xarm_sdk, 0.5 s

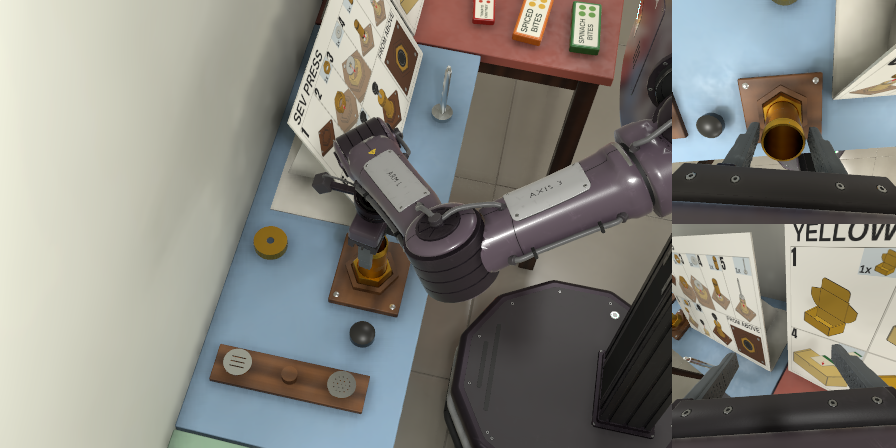R 462 -483 208, 54 54 -65, 52 -82 -25, 110. L 443 133 101, 0 -1 -100, -18 -98 1, 56. Camera 329 955 1500, 11 -52 -85, -97 -22 1
right.set_servo_cartesian([462.1, -483.1, 207.6, -158.8, -46.0, 16.6])
right.set_gripper_position(850)
left.set_servo_cartesian([443.2, 133.0, 101.1, 179.2, -0.2, -10.4])
left.set_gripper_position(435)

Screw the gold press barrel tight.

right.set_servo_cartesian([462.1, -483.0, 207.6, -158.8, -46.0, 16.6])
left.set_servo_cartesian([442.8, 133.3, 101.0, 179.6, 0.6, 49.3])
